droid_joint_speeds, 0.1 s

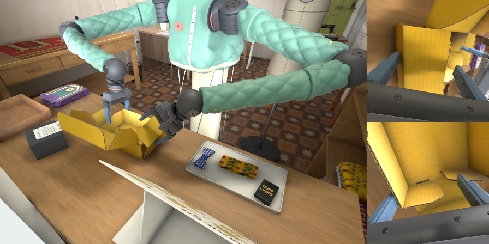R joints 81 26 -96 111 68 -81 -13, 679 55 915, 18 3 -98, 97 18 18, 100. L joints 64 72 -79 119 99 -38 41, 680 278 951, 29 -67 -69, -1 -72 69, 97. Torso joints 720. Base. Camera 1024 727 1390, -62 -52 -59, -65 76 0

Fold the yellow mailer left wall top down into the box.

[0.00, 0.00, 0.00, 0.00, 0.00, 0.00, 0.00, 0.10, -0.01, -0.03, -0.02, -0.01, -0.04, 0.02, 0.02, 0.19, 0.001, 0.000, 0.000, 0.00]
